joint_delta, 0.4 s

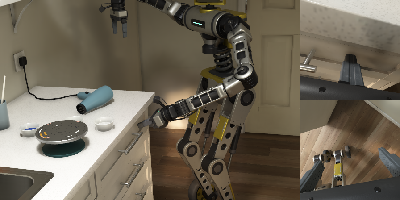R joints 136 63 -118 107 -67 98 -139, 388 -309 1114, 0 0 -100, 0 -100 0, 110. L joints 41 53 -71 86 138 -11 -80, 541 191 816, 64 -63 -44, -70 -71 0, 0. Torso joints 419. Camera 1332 1874 1617, -42 -84 -35, -88 47 -6

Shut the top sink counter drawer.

R499500500498500499498500 L520485481487489507514500
